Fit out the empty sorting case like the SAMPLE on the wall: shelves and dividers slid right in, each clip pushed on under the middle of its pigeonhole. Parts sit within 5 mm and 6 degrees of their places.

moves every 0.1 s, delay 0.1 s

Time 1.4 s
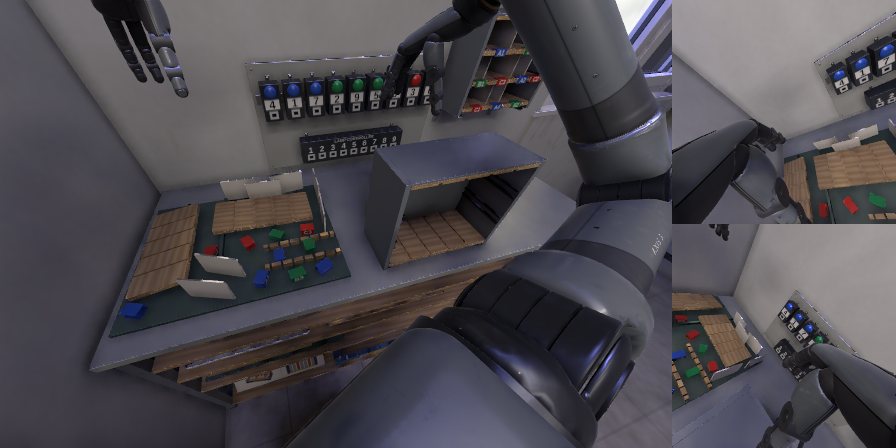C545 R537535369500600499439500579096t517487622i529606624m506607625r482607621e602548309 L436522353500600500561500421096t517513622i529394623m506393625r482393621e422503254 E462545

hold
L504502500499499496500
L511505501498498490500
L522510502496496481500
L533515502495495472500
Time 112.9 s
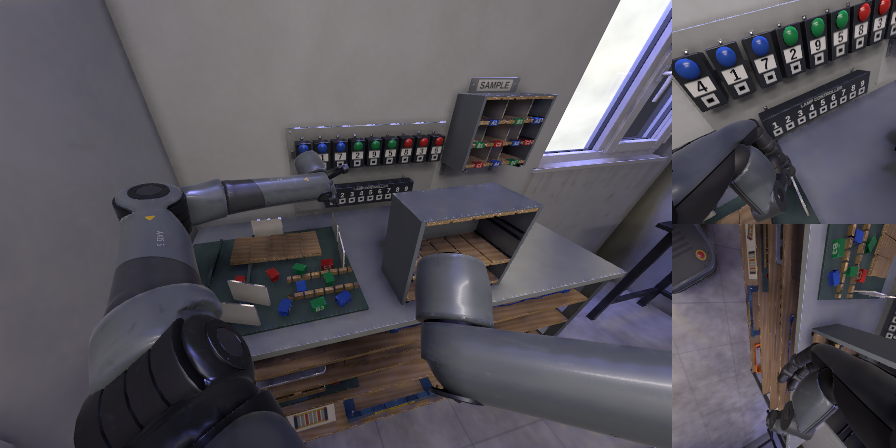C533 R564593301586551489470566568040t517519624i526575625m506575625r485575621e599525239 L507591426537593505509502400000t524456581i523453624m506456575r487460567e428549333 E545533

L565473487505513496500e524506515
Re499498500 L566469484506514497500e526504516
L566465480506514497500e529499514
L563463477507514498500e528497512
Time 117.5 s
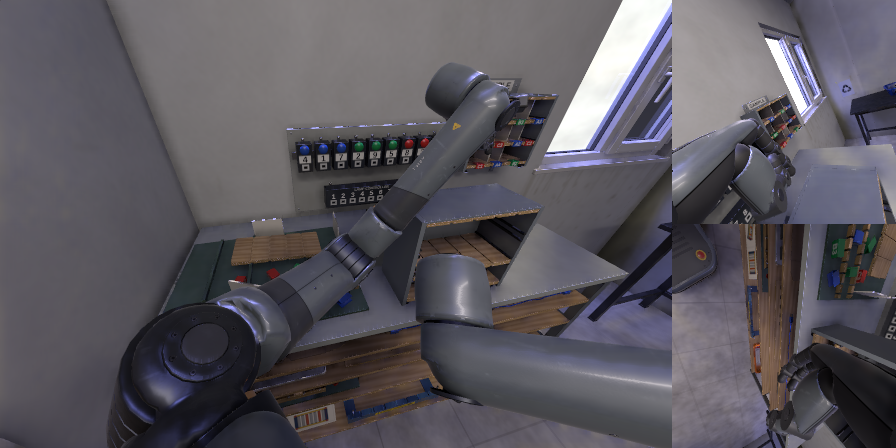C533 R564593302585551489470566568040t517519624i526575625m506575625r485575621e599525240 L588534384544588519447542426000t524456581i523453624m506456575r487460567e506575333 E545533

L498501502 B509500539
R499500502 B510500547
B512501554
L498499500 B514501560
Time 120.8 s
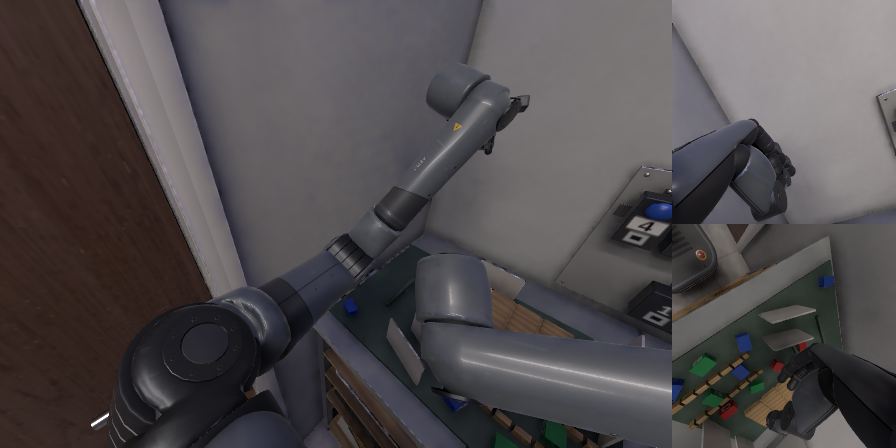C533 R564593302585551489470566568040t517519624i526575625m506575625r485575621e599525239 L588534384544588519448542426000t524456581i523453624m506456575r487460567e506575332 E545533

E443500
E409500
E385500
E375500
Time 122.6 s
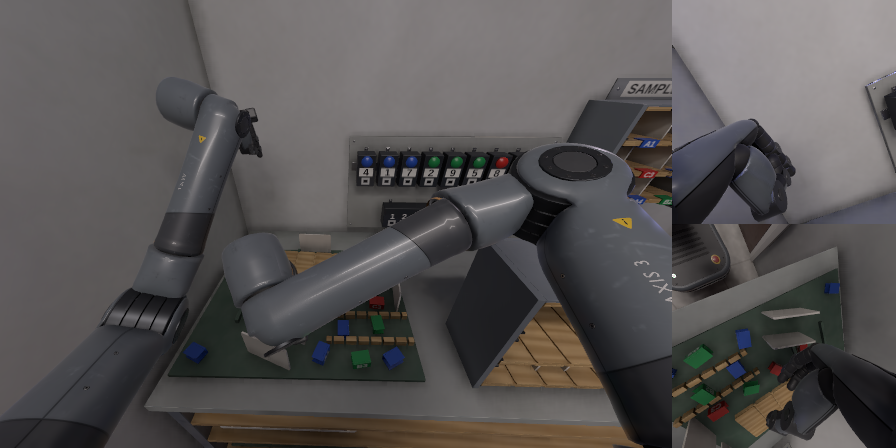C533 R489595331561552560431572508040t517519624i526575625m506575625r485575621e562527308 L449544399516590540511538408000t524456581i523453624m506456575r487460567e428578302 E498533

R500510528486471491500 L510559505489515507500
R503511524486471491500 L510560504489516507500
R505512523486471491500 L509559503490516507500
R509514526487470492500e504509502 L506559502490515507500
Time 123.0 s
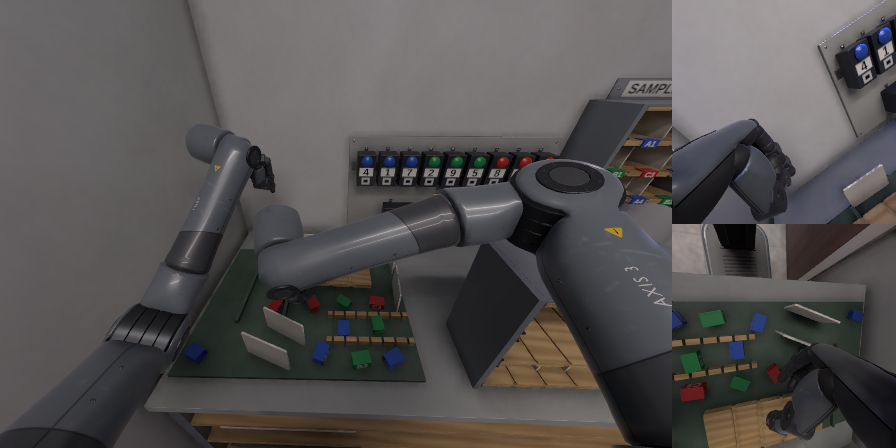C533 R488600344541560569447577464040t517519624i526575625m506575625r485575621e565532309 L454570401514597521487523404000t524456581i523453624m506456575r487460567e428585299 E498533

R512517531487469493500e504511502 L504560501491515507500
R515519537487469495500e503516503 L503560501492515507500
R516520539488471497500e501517503 L502556500493514507500
R514516533491477498500e498515503 L501544500495511505500
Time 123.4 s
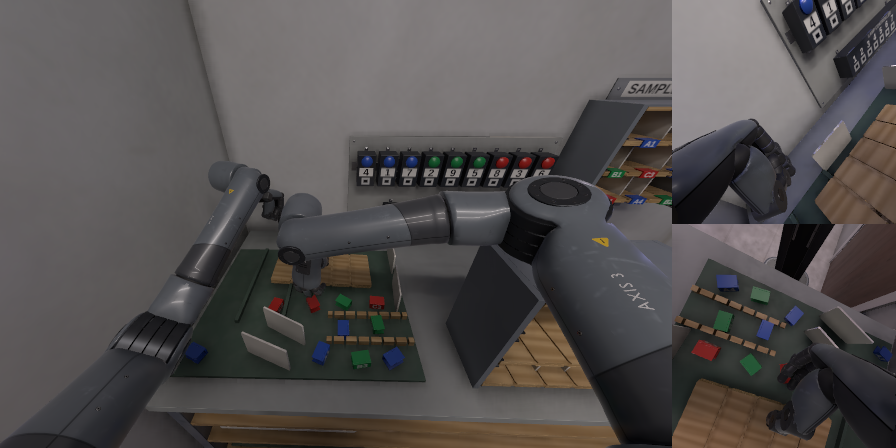C533 R493609359513573567483569429040t517519624i526575625m506575625r485575621e566539310 L456600401505600504460505408000t524456581i523453624m506456575r487460567e429589297 E498533

R510511522495484499500 L500529500497507503500
R505505511498491499500 L500513499
L500503498
hold
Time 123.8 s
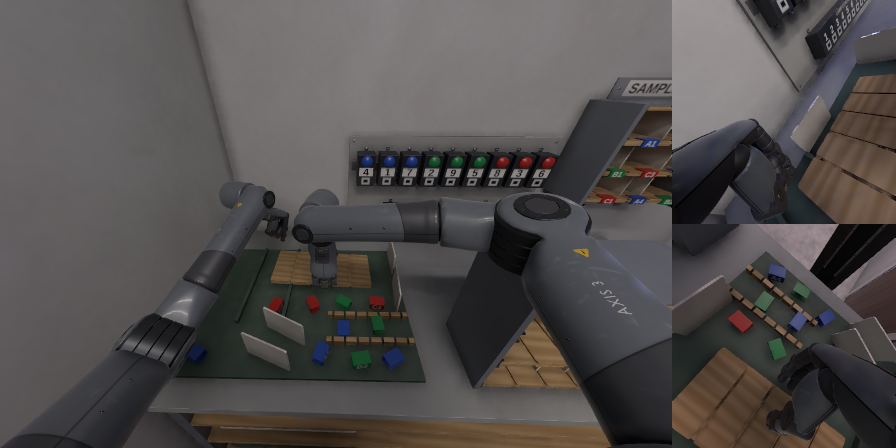C533 R496613368501578563500563422040t517519624i526575625m506575625r485575621e565543311 L456611401501600499452500412000t524456581i523453624m506456575r487460567e429590297 E498533

R500500499
hold
hold
R500499501501500500500t500496500i500504500m500504500r500504500 L500503500
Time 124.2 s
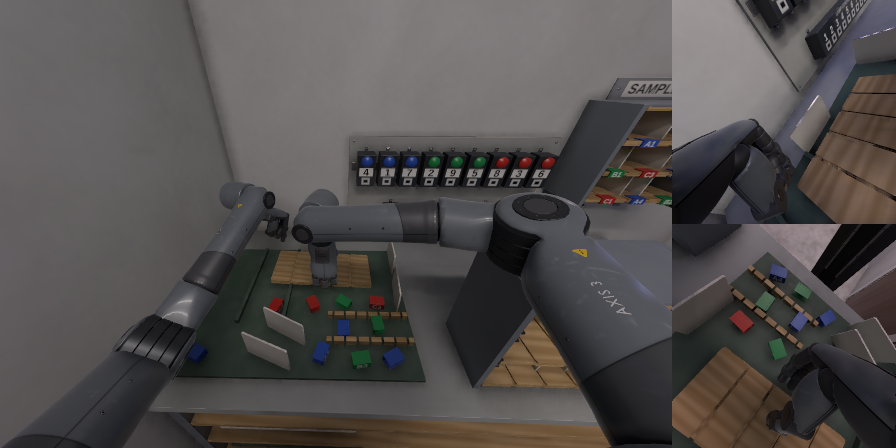C533 R496613367501578563500563422040t517519624i526575625m506575625r485575621e565543311 L456611401501600500452500412000t524456581i523453624m506456575r487460567e429590297 E498533

R499498503503500500500t500490500i501509500m500510500r499510500 L500508500
R499502504504500500500i501509500 L500514500
R500506504503500500500 L500518501
R500508502 L500519501
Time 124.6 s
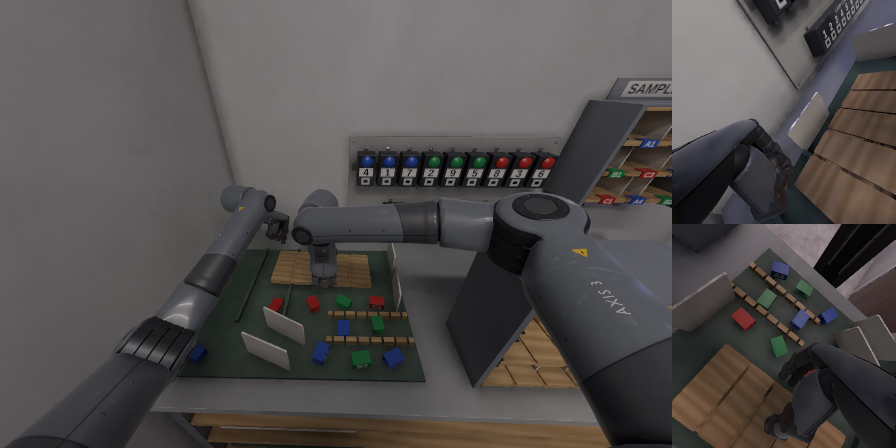C533 R496613369501575566500566425055t517511624i527583625m506583625r484583621e565543311 L456614401501600499453500412000t524456581i523453624m506456575r487460567e429591296 E498533

R500509501 L500517500
R500509500 L500513500
R500509500 L500510500
R500509500 L500509499
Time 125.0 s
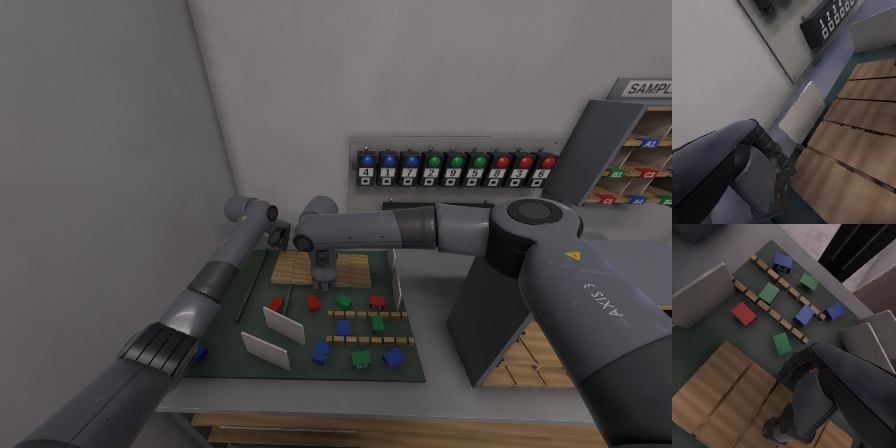C533 R496617369501575567500567425060t517509624i527585625m506585625r484585621e565545311 L455622401501600499453500412000t524456581i523453624m506456575r487460567e430593295 E498533

R500509500 L500510499
R500507500 L500510500499500500500
R500505501 L500514499i500499500
L500514499
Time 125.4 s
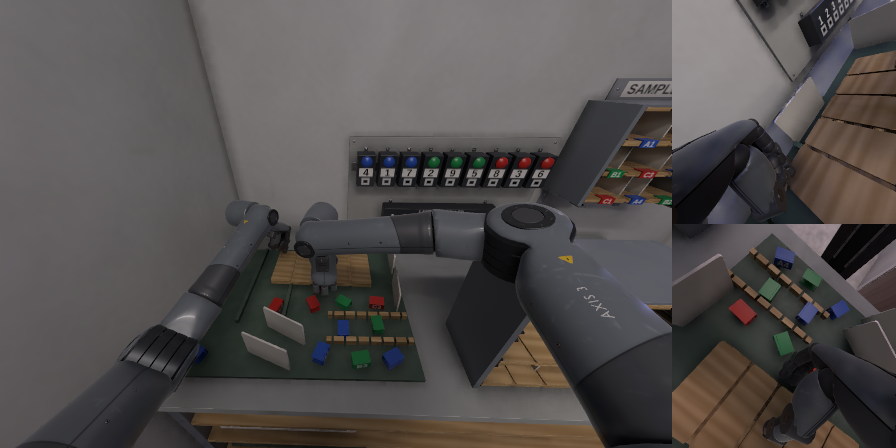C533 R496621370501575567500567425060t517509624i527585625m506585625r484585621e564547312 L455624402501600500453500412000t524456581i523454623m506456575r487460567e430594295 E498533

L500513499
L501510498i500499500
Li500498501
R500500500
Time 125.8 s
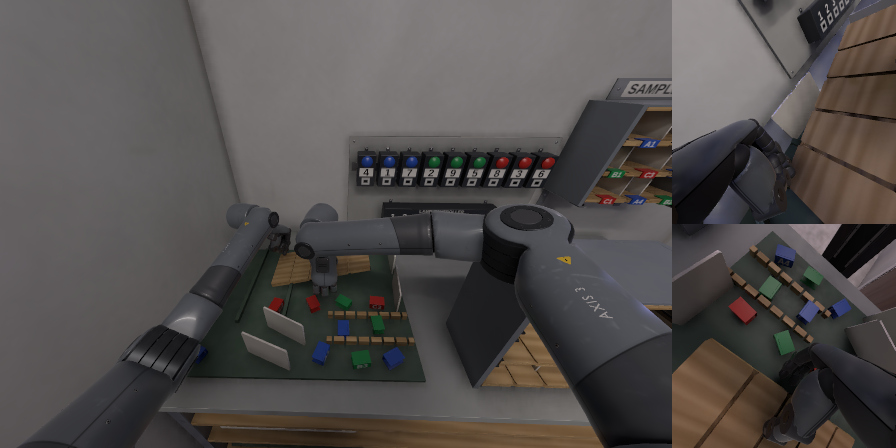C533 R496622370501575567500567425060t517509624i527585625m506585625r484585621e564547312 L455626402501600500453500412000t524456581i523455622m506456575r487460567e431594295 E498533

Li500497502
Li500498501
hold
Li500495502
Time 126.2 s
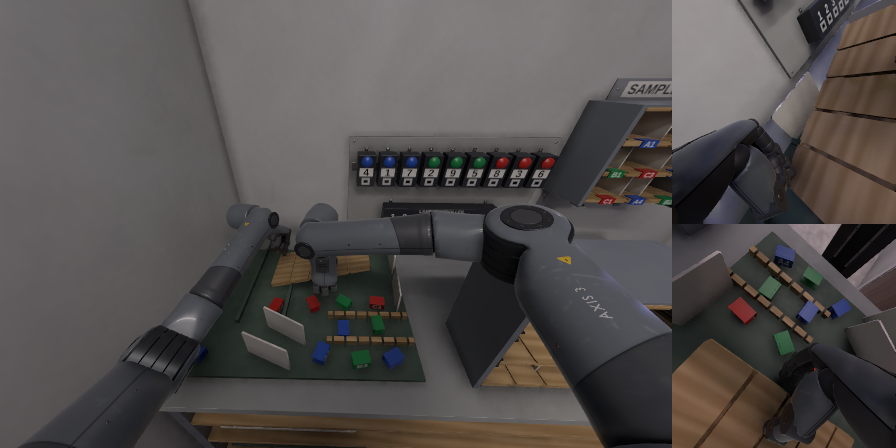C533 R496622370501575567500567425060t517509624i527585625m506585625r484585621e564547312 L455626402501600500453500412000t524457581i523456623m506456575r487460567e430594295 E498533

hold
Li500495502
Li501494502
hold
Li501493502
R500500506
R500499513
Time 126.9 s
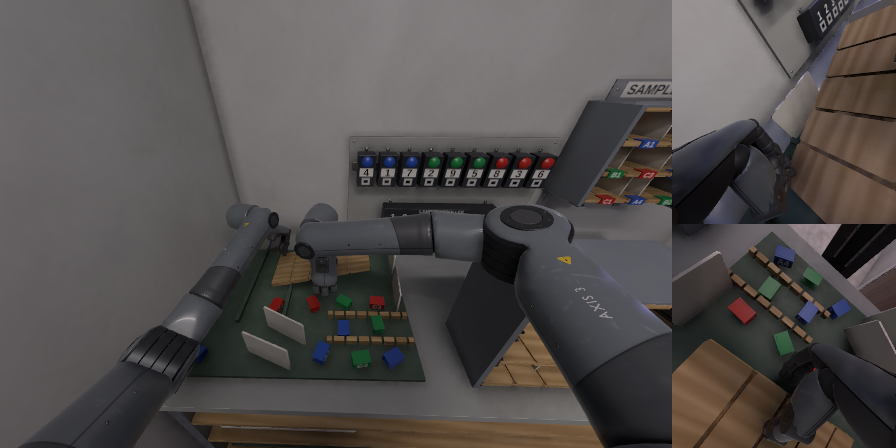C533 R496621370501575567500567425060t517509624i527585625m506585625r484585621e565547312 L455626401501600500453500412000t524457581i523455623m506456575r487460567e431594295 E498533

R500499517 Li501493502
R500500517
R500499512501500500500t500502500i500499500m500499500r500499500 Li501492503
R500496505502500500500t500509500i500495500m500497500e500494499
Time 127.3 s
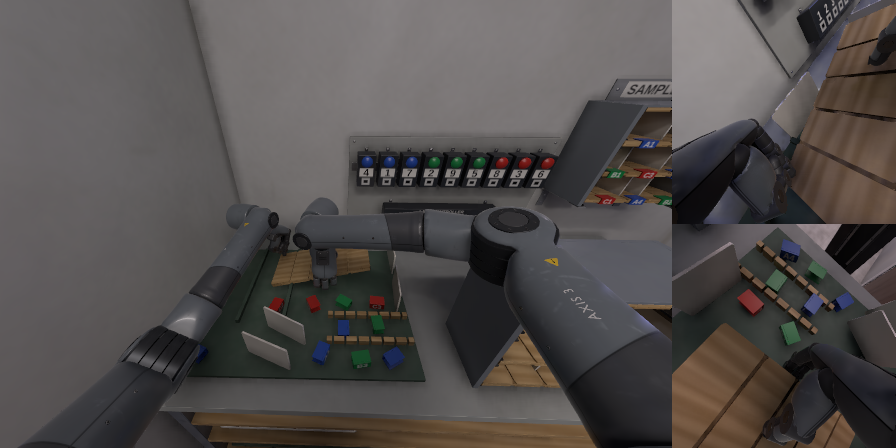C533 R496621376501575567500567425060t517509624i527585625m506585625r484585621e561548312 L455626401501600499453500412000t524457581i523455623m506456575r487460567e431594295 E498533

R500494500504499499500t501518498i499490499m500495499r500498500
R498492498505499497500t502529494i499483498m500490498r500496500 L502506501i501491503
R497492497506499496500t501521496m500491499r500497500
R497491497508499496500t499488501i500505501m500501501r500495500 L501506501i501490503
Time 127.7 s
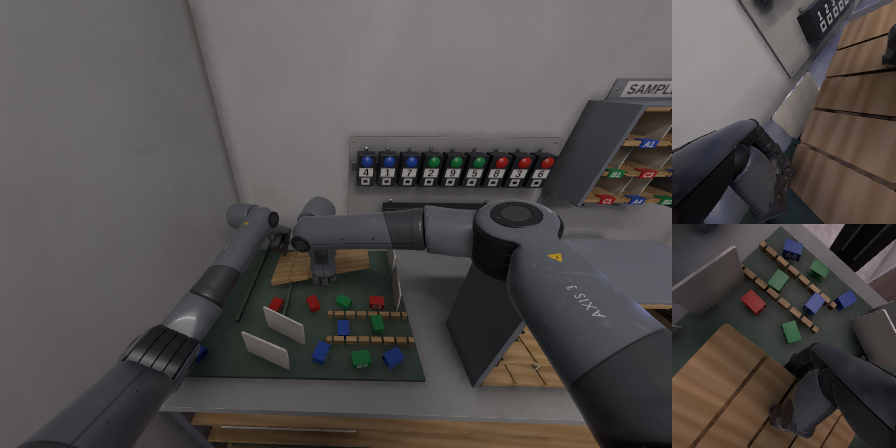C533 R495618376503570571503571430028t518531621i526573624m506577623r484584621e561546312 L455626402501600499453500412000t524457581i523455623m506456575r487460567e431594295 E498533

R497491496509499496500t498480503m500503501r500495500 L501506501
R497491496510499495500t499482503i501510501 Li501489503
R496492497511499494500t500495501i500501500m500499500r501494499 L502506502
R495493497511499494500i500498500r501494499 L502506502i501489503
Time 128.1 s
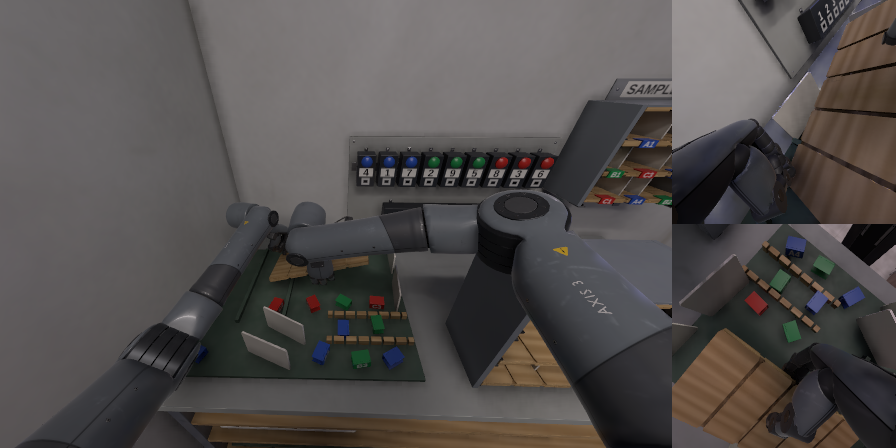C533 R494613375506558581510581442047t517516623i527580625m506579624r484581621e561542312 L455626402501600499453500412000t524457581i523454623m506456575r487460567e431593296 E498533

R496492498512498494500t500502500i500499500m500501500r500499500 L502506502
R497493498512498494500t500509499i500497500m500499500r500499500 L502506502
R496494498511499494500t501518497i499492499m500496499r500498500 L502506502i501489503
R496495499510499495500t502528493i499485497m500491498r500496499 L502506502
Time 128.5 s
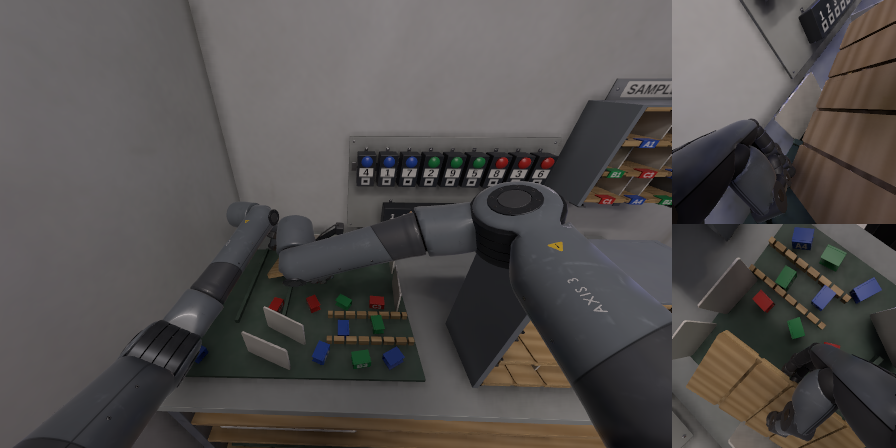C533 R492609373509540591520589459037t517524623i526577625m506578624r484580621e557539311 L455626403501600499453500412000t524457581i523453624m506456575r487460567e431592297 E498533

R498497500507499496500t503528490i499483496m500490497r500495499e493494499
Rt499487502i500501500m500499501r500496500 L501506500
R500500500501500500500t498477506i501507502 Li501490503
Rt498474506i501507502
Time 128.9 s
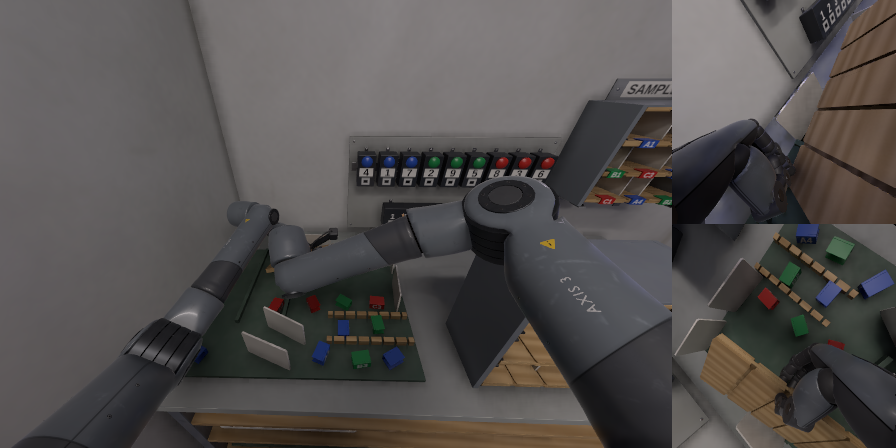C533 R491608373509533594524591466020t518535620i526571624m506572623r485575621e555537311 L455626404501600499453500412000t524457581i524451624m506456575r487460567e432592297 E498533

Rt499489502i500503501 Li501492502
R499502504t500501500i500497500m500497500r500497500
R498505506499500499500m500496500r500496500
R497507508t500506500i499494500m500499500r500499500 Li501491503
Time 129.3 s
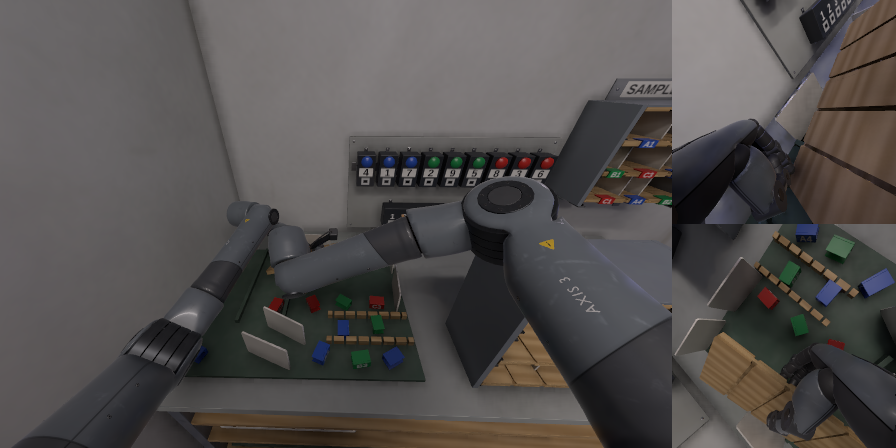C533 R491608374509533594523591466038t517519624i526574625m506574625r485574621e555538311 L455625404501600500453500412000t524456581i524450625m506456575r487460567e431592297 E498533

R497508510t501509498i500495499m500498499r500498500 Li500495502
R496508510t501517496i499491498m500496499r500497499
R497507509t503526491i499485495m500493497r500496499 Li500496501
R498505507t503528489i499483495m500492497r500495499 Li500498501
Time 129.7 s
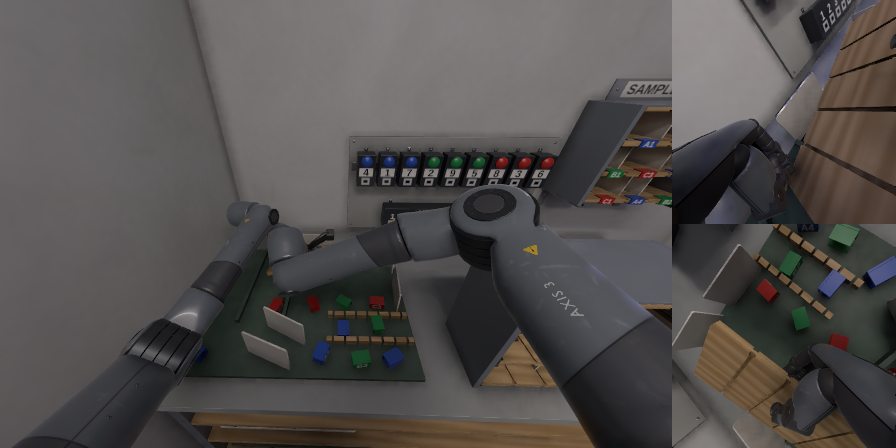C533 R490611377510533594524591465020t518533621i526569624m506571624r485571621e552540312 L455626404501600500453500412000t524456581i524450625m506456575r487460567e431592297 E498533

R499503504t502519492m500494498 Li500495501
Rt501512495i499486496m500494499
Rt501511496i499485496m500493499r500498500
Rt502515493i499482494m500492498r500497500 Li500499501
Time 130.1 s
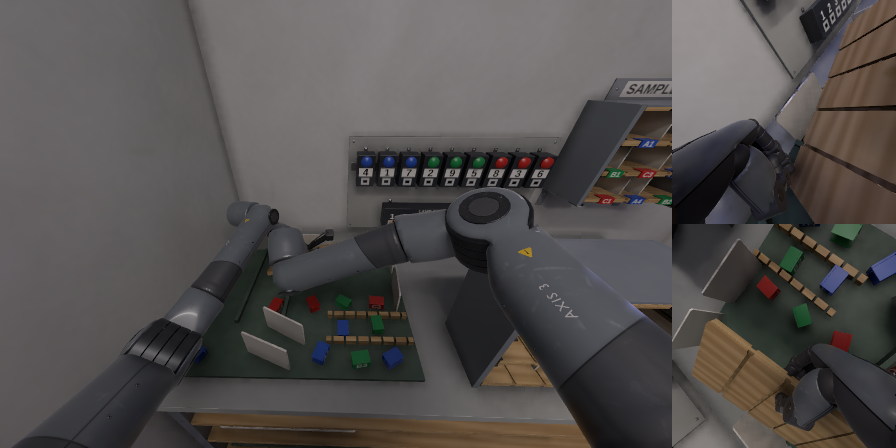C533 R489612378510533594524591465008t518542619i525566623m506567623r486568620e551542312 L455626404501600500453500412000t524456581i524449624m506456575r487460567e431592297 E498533

Rt502517492
R498501502t502520491i498481494m500491498r500497499
Rr500497499 Li500499500
L502506499
Rt502521490i498480493m500491497 Li500499500
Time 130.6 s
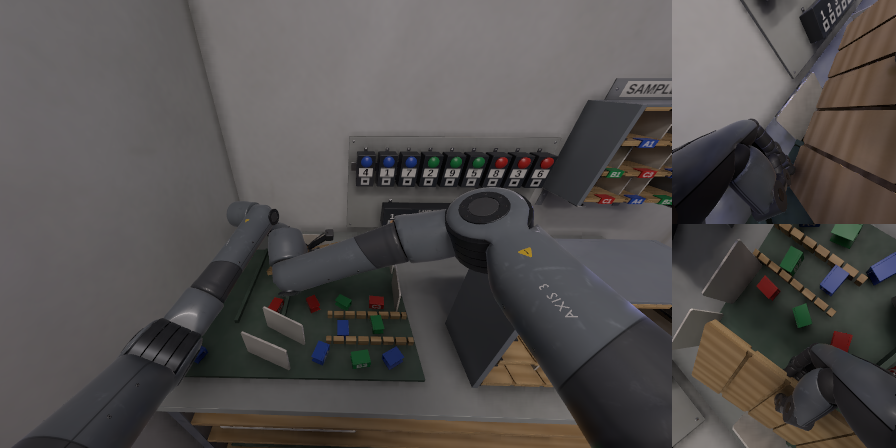C533 R489612378510533594524591465007t518541620i525565624m506565624r486566620e551542312 L455626404501600500453500412000t524456581i524450625m506456575r487460567e431592297 E498533

Li500497501
L501504499i500502499
L501499499i500503499
R498499501501499501500 L501490500i500505498
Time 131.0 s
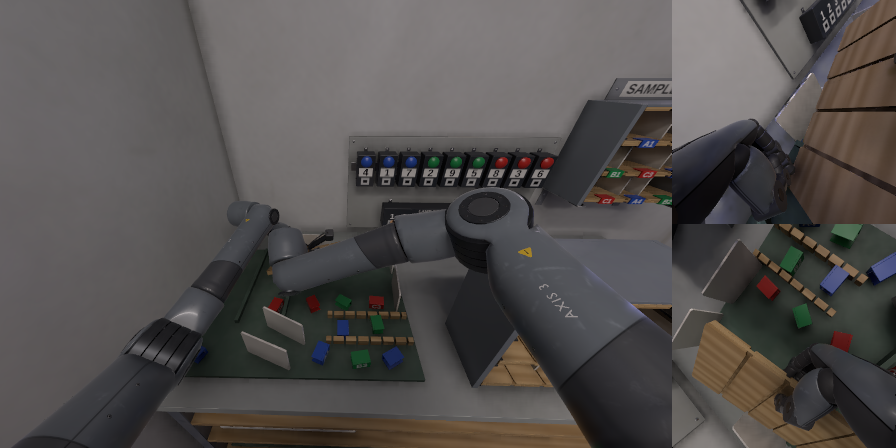C533 R489613378510534594524591465007t518541620i525564624m506565624r486566620e551542312 L455625403501600499453500412000t524456581i524452624m506456575r487460567e431592297 E498533

R499497499504499500500 L500477501i500504498
R500493495507498500500 L500465500i500501500
R501490491510497500500 L501459498i500499501
R501489492510497500500t504523489i499482493r500498500 L500463498i500498501
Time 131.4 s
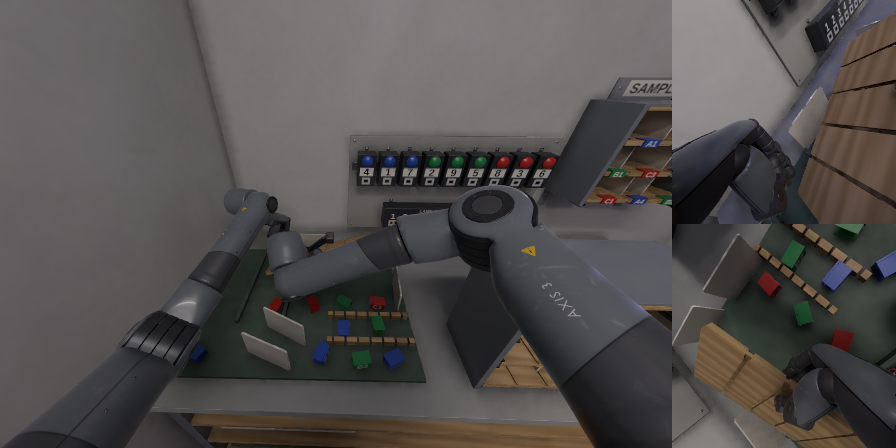C533 R489610376507525597525593474008t517540621i525563624m506565624r486566620e553540311 L456612403501600499453499412000t524456581i523454623m506456575r487460567e431587298 E498533

R500492495508498500500t505526488i498481493m500489497r500498500 L500474499i500501500
R500495497505499500500 L500485500i500501500
R500498498
R500499500501500500500
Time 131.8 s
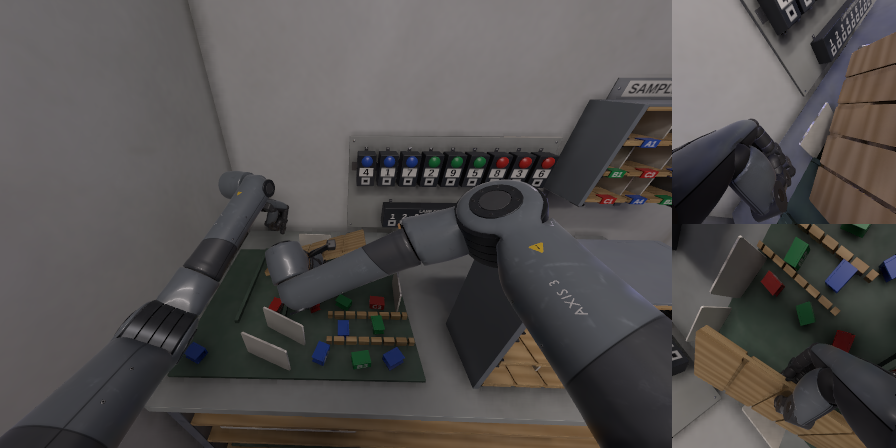C533 R489608375505518598525595482008t517540621i525563624m506565625r486566621e554539311 L455605403501600499453499412000t524457581i523453624m506456575r487460567e431584300 E498533

R500499499 L500500499
R500499499
Rt505527486m500489496
hold
R500498499
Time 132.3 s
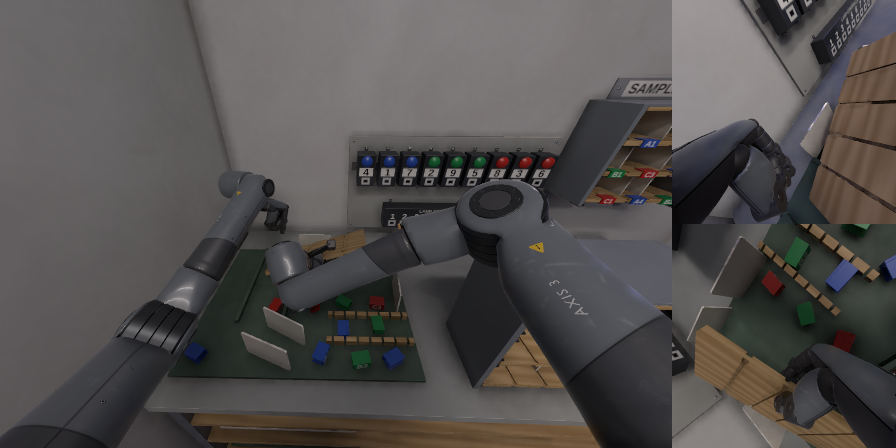C533 R489608375505517598525595482008t517540621i525563624m506565625r486566621e554539311 L455605403501600499453499412000t524457581i523453624m506456575r487460567e430584300 E498533

hold
hold
hold
R500489498501500501500 L498490499500501502500
R501475496501499501500 L495477498500501503500
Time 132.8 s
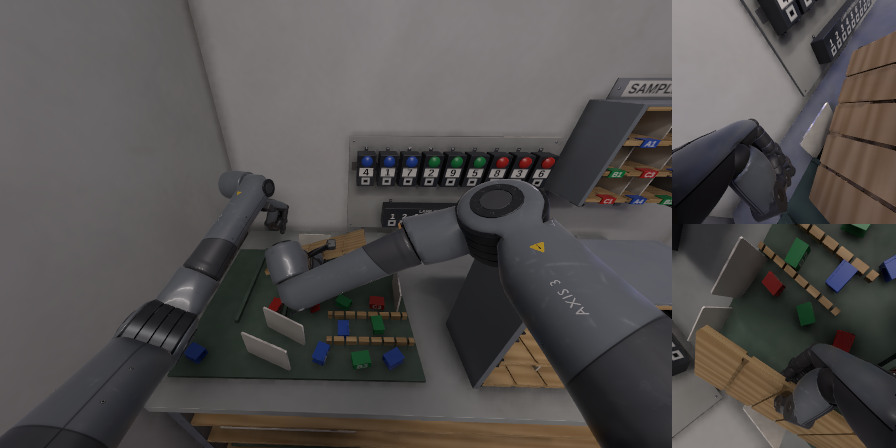C533 R489607375505517598525595482008t517540621i525563624m506565625r486566621e554539311 L455605403501600499453499412000t524457581i523453624m506456575r487460567e430584300 E498533

R502457493500498502500 L492460497501501505500
R504444490499496504500e522468490 L489447496501502507500
R506437489499495505500e527465486 L488441495500503507500
R507437488499493505500t506527486e530469483 L488442494500503507500
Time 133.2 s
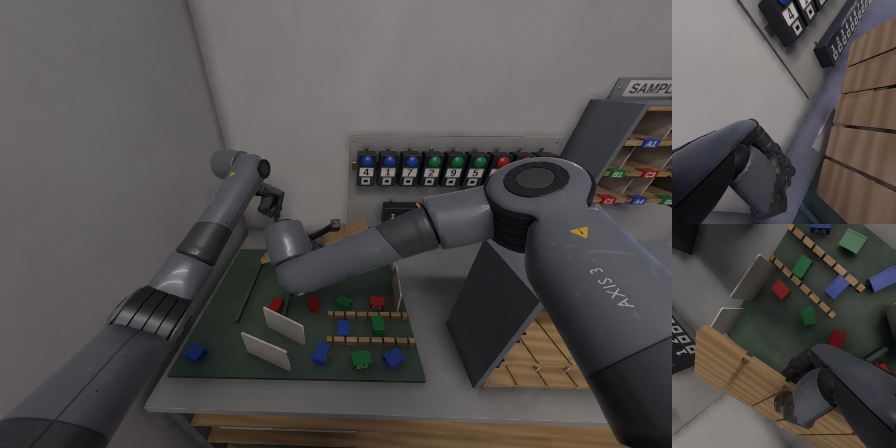C533 R490591372501518598523596482008t517540621i525563624m506565625r486566621e561529308 L452589402493600500451496413000t524457581i523453624m506456575r487460567e429577302 E498533

R508437488500489507500 L488441494500502507500
R509437487503486509500 L487441492500501506500
R510439487506483510500 L487442490501501506500
R510443488508481510500 L487446488502502506500
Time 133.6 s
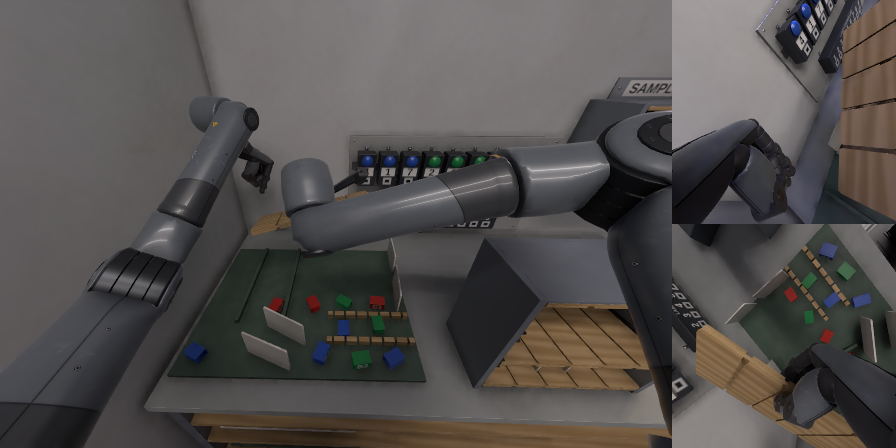C533 R493564367483518597515598485008t517540621i525563624m506564625r486566621e577518299 L446563400483599500448491415000t524457581i523453624m506456575r487460567e429560306 E498533

R508454490508484509500 L488459490502502504500
R505470493506489507500 L490473493502502503500
R501486498503495503500 L494488497
Rt506528485m500489495
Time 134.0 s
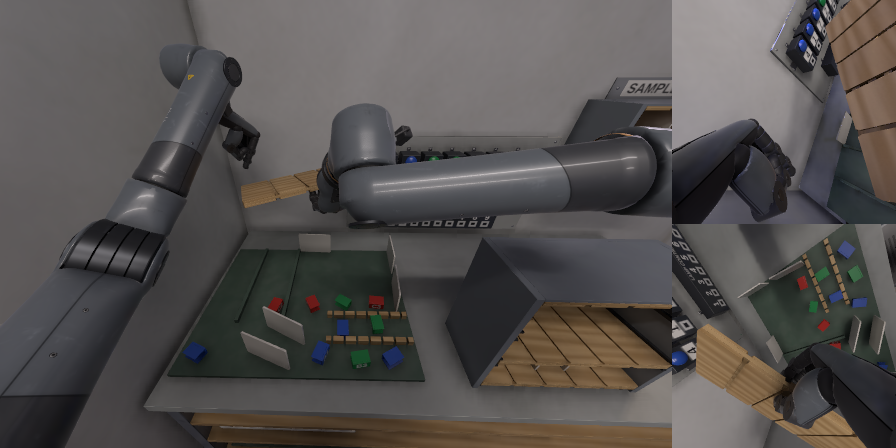C533 R495543363459504591504600497008t518540621i525563624m506564624r486566621e594517290 L440544396476597504446490416000t524457581i523453624m506456575r487460566e428549307 E498533

hold
hold
R501499499501500501500
hold
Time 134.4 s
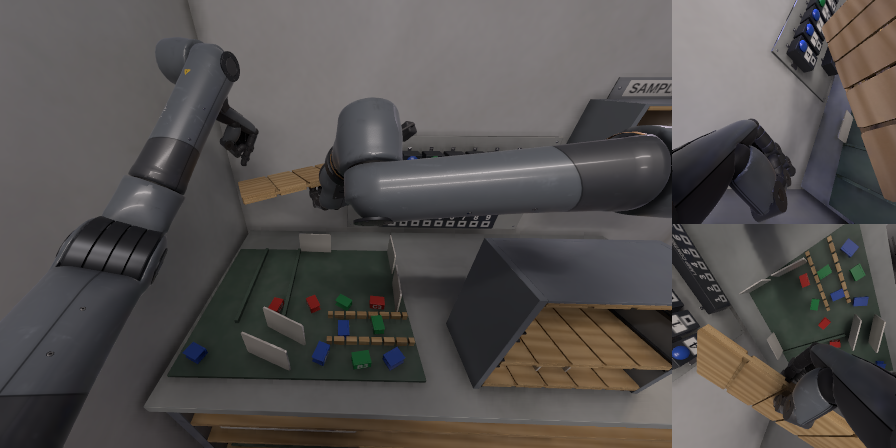C533 R495543363459504591504600497008t518540621i525563624m506564624r486566620e594517289 L440544396476597504446490416000t524457581i523453624m506456575r487460567e429549306 E498533

hold
L501500499
hold
L500499499
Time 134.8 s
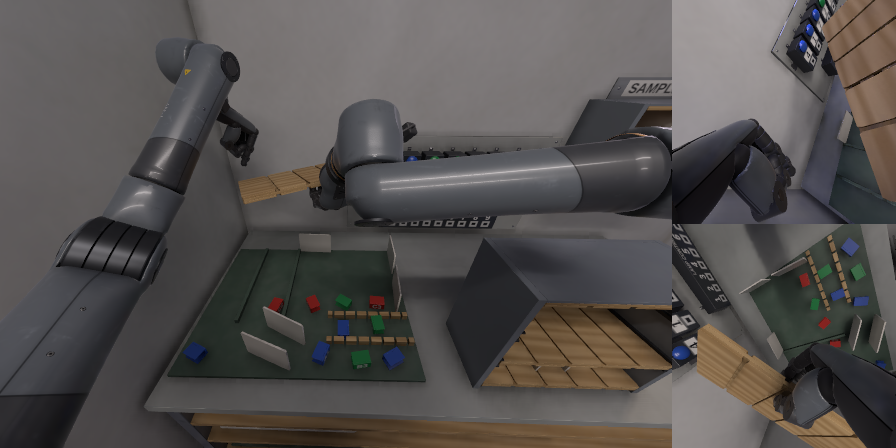C533 R495543363459504591504600498008t518540621i525563624m506564624r486566620e594517289 L440544396476597504446490416000t524457581i523453624m506456575r487460566e429549306 E498533

hold
Rr500499500
B500500498
B498500492
B496500482
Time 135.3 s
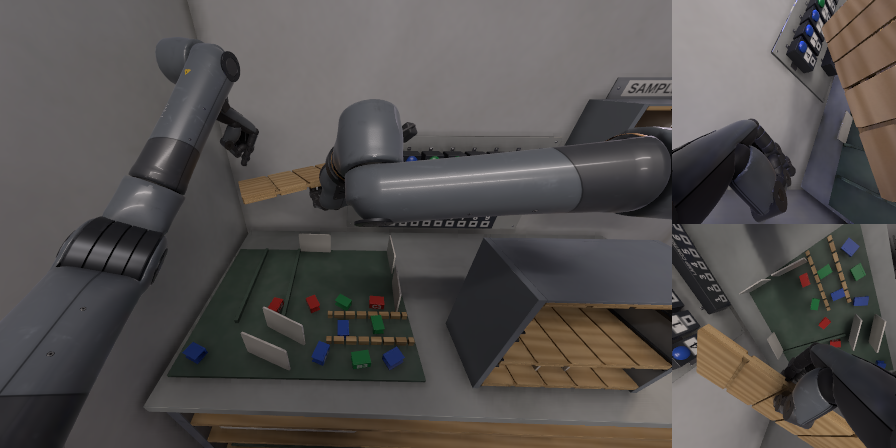C533 R495543363459504591504600498008t518540621i525563624m506564624r486566621e594517290 L440544396476597504446490416000t524457581i523453624m506456575r487460567e428549306 E498533

B493500471
R503498498 L504498498 B491500461
B489500454
B488501447
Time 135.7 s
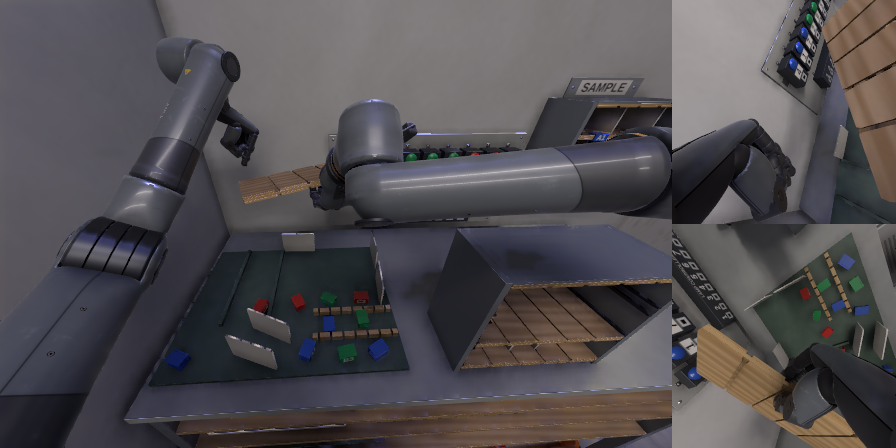C533 R495543363459504591504600498008t518540621i525563624m506564624r486566621e593517292 L440544396477597504446490416000t524457581i523453624m506456575r487460567e427549305 E498533

R501499498 B486501441
B484501435
L501499499 B483501430
R501498498 L502498498 B483501425
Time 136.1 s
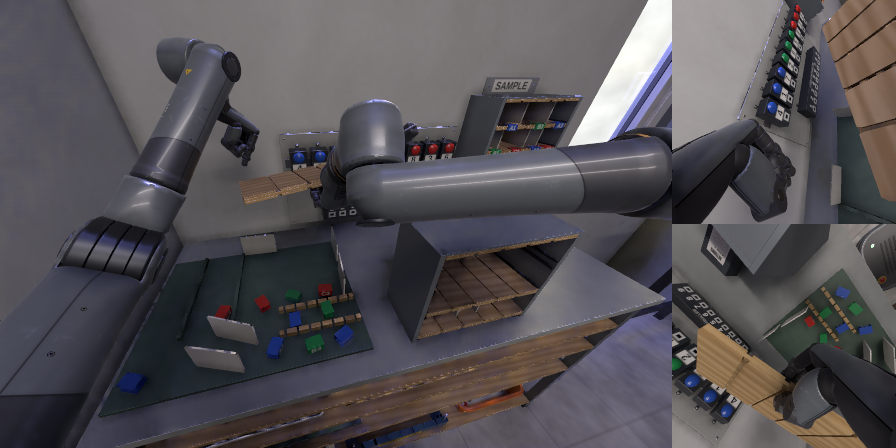C533 R495543363459504591504600498008t518540621i525563624m506564624r486566621e593517292 L440544396476597504446490416000t524457581i523453624m506456575r487460567e426549305 E498533

B482501421
B481502420
R500499499 B480502419
Rt506529484r499499501 L500499498 B481502419
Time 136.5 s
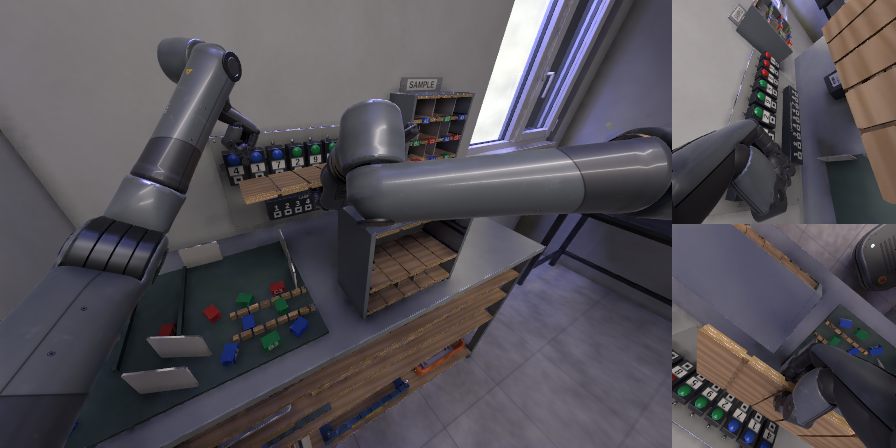C533 R496543363459504591504600498008t518540621i525563624m506564624r486566621e592517293 L441544396476597504446490416000t524457581i523453624m506456575r487460567e426549305 E498533

R500498498 B481502422
B482502425
Rr500497499 B482501428
B484501432
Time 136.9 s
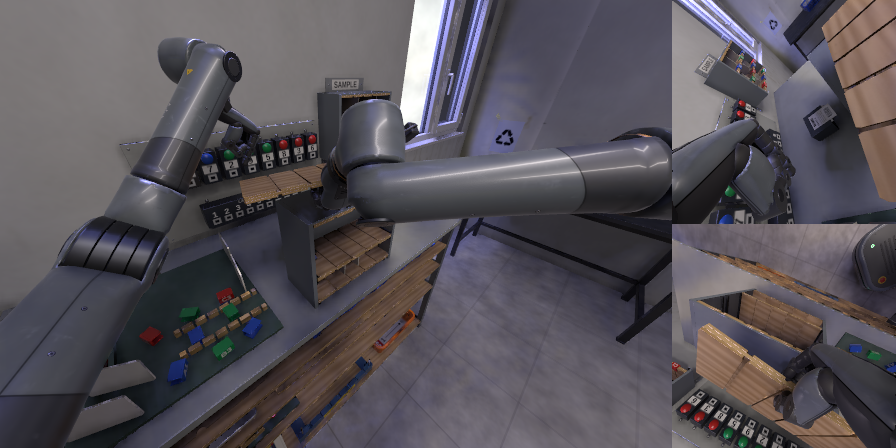C533 R496543363459504591504600498007t518540621i525563624m506564624r486566622e592517293 L441544396476597504446490416000t524457581i523453624m506456575r487460567e426549305 E498533

B485501438
B486501442
L499500499 B488501451
L498500499 B491501459
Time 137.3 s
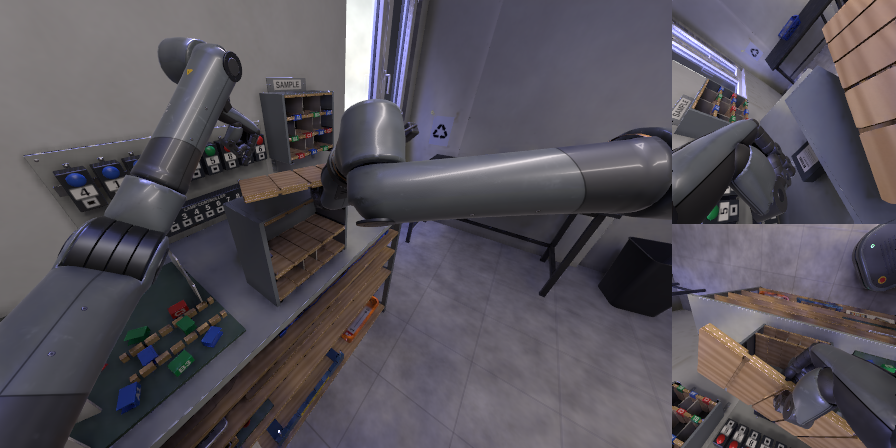C533 R496543363459504591504600498007t518540621i525563624m506564624r486565621e593517292 L441544396476597504446490416000t524457581i523453624m506456575r487460567e427549306 E498533

R497499500 L497500500 B493501468
Re498496499 B494501477
L498500500 B496501485
R498499499 L498500498
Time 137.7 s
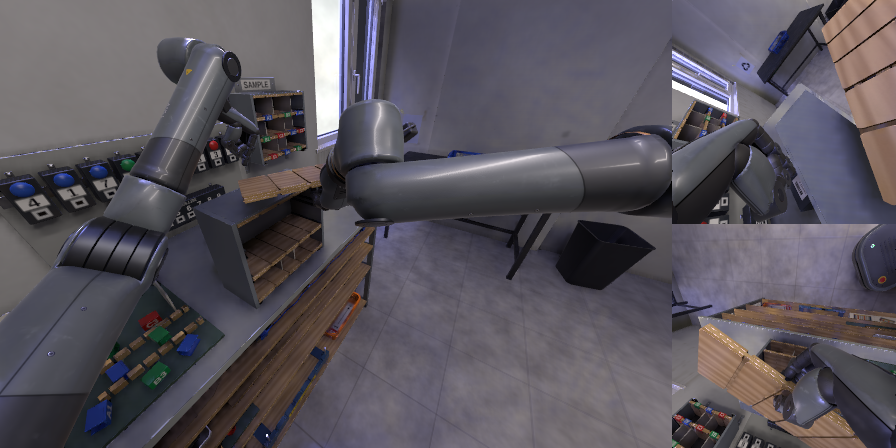C533 R495543363459504591504600498007t518540621i525563624m506564624r486565621e594516290 L440544396476597504446490416000t524457581i523453624m506456575r487460567e428549306 E498533

L498500499
hold
hold
hold
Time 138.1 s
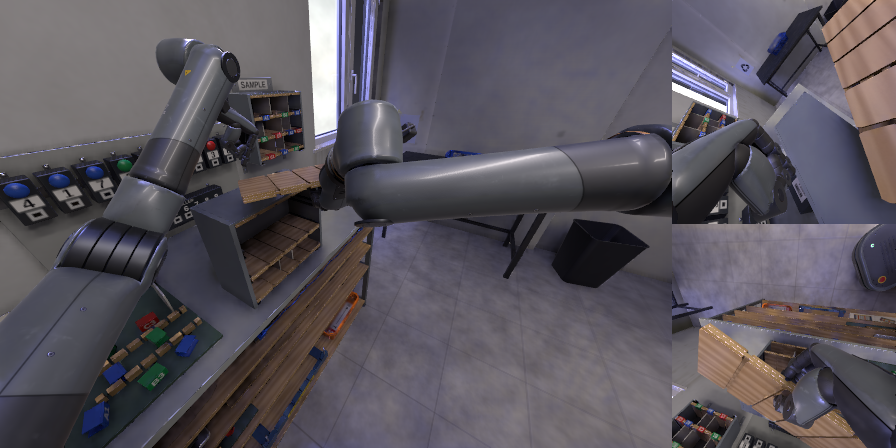C533 R495543363459504591504600498007t518540621i525563624m506564624r486565621e594516289 L440544396476597504446490416000t524457581i523453624m506456575r487460567e429549306 E498533

L501498498
hold
hold
hold
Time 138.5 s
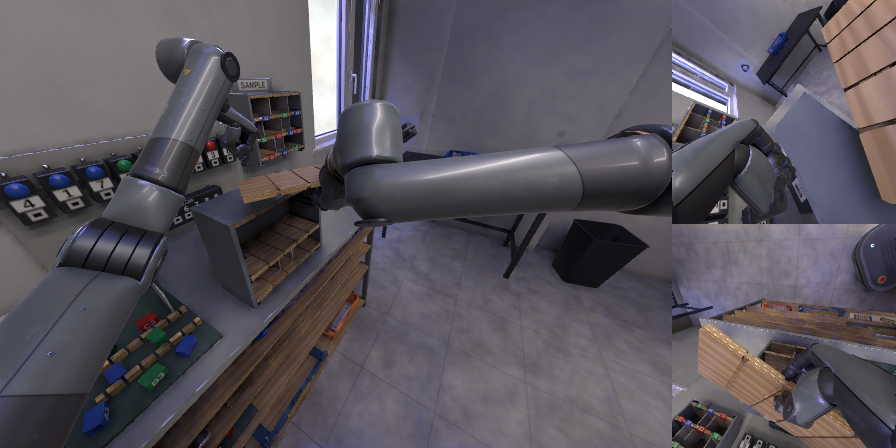C533 R495543363459504591504600498007t518540621i525563624m506564624r486565621e594516289 L440544396476597504446490416000t524457581i523453624m506456575r487460567e428549306 E498533

B500500500 E508500
E531500
E564500
Rr499499500 E597500
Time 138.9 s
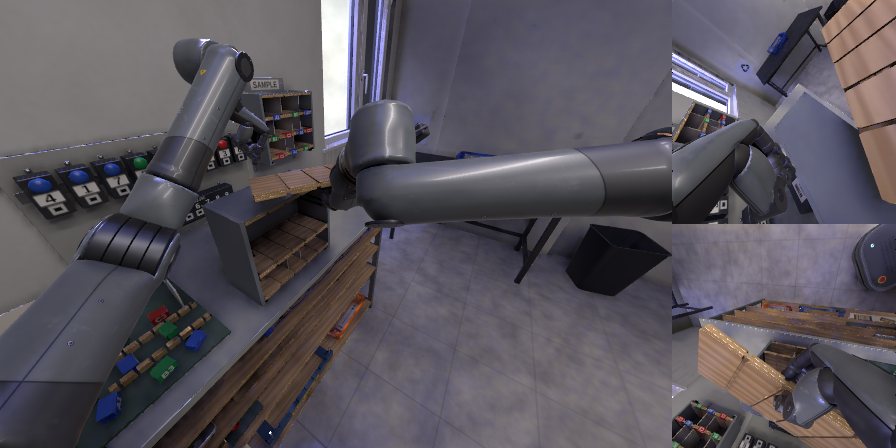C533 R504543363465504594504600497007t518540621i525563624m506564624r486565621e598516282 L452544399477597505441490420000t524457581i523453624m506456575r487460567e434549311 E502533

E618500
E623500
E612500
E585500
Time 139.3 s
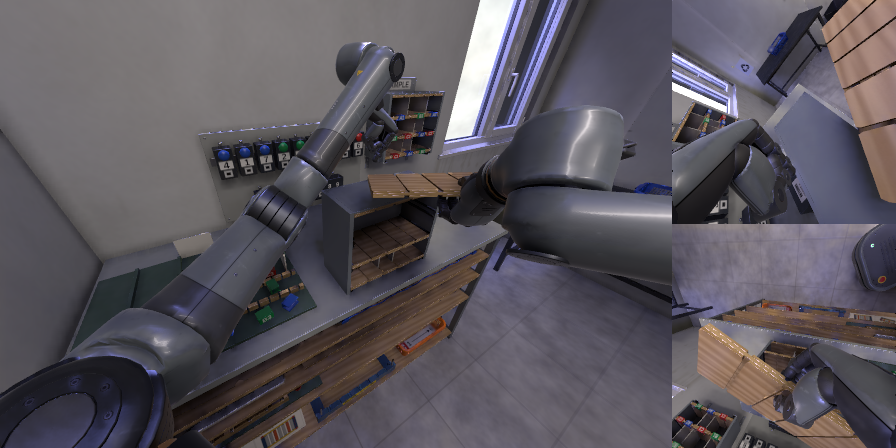C533 R568543345514504599502600496007t518540621i525563624m506564624r486566621e612516230 L539544402482597516410490458000t524457581i523453624m506456575r487460567e482549333 E530533

hold
hold
hold
hold
